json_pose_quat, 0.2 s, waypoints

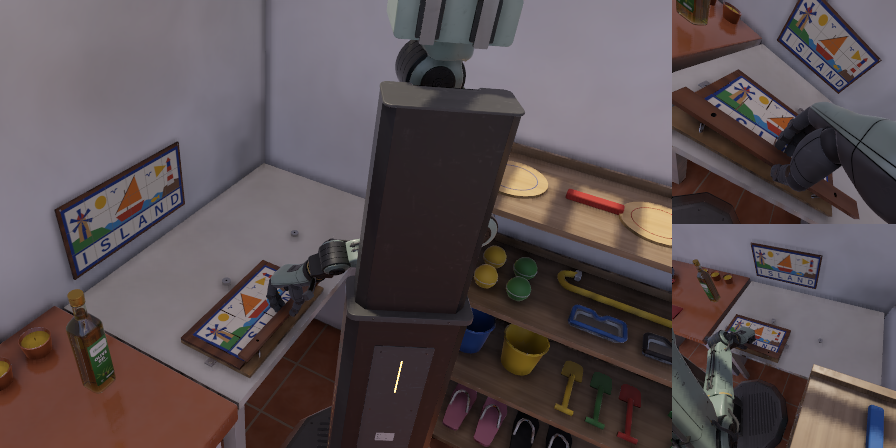R 113 265 72, 2 0 -100, 52 86 1, 24, tips 19 35 149, 31 77 150, 8 77 150, -14 52 67. Base. Camera -954 224 1145, 81 -6 -59, -1 -100 8
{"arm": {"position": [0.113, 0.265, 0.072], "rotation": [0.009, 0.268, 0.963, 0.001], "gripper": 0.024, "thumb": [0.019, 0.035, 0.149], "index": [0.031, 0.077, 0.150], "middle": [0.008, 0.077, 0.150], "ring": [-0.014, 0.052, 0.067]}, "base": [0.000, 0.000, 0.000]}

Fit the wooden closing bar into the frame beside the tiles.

{"arm": {"position": [0.104, 0.264, 0.066], "rotation": [0.000, 0.251, 0.968, -0.003], "gripper": 0.009, "thumb": [0.021, 0.055, 0.143], "index": [0.030, 0.067, 0.147], "middle": [0.007, 0.068, 0.146]}}
